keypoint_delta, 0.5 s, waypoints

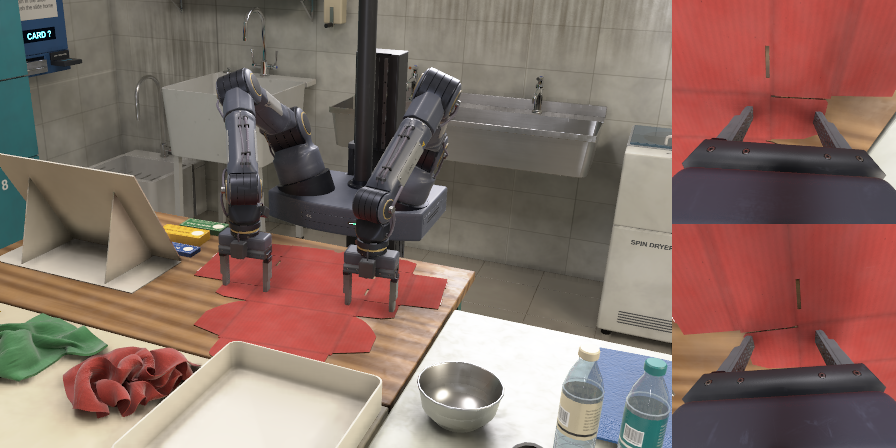R -193 736 1514, 0 100 0, 95 0 -30, 89. L 86 736 1426, 0 100 0, 95 0 -30, 88. Base. Camera 751, 1 36 93, 100 -2 0

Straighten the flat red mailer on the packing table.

R506504528507500518494500485 L488503482493500484507500516 B500500500
